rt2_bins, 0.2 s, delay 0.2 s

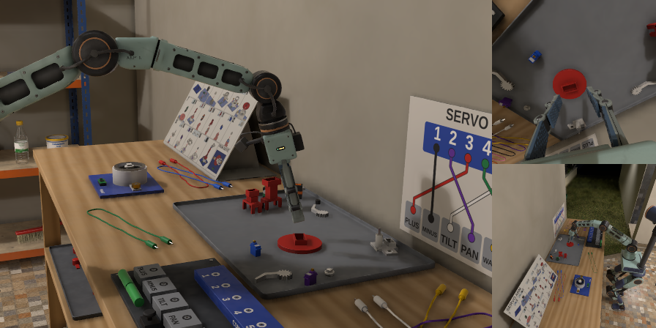R 744 -196 90, 25 -11 -96, 37 93 -1, 60. Base. Camera 95 -1373 540, 39 88 -25, 91 -40 1

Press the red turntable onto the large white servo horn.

0 128 127 123 128 128 128 143 128 128 128
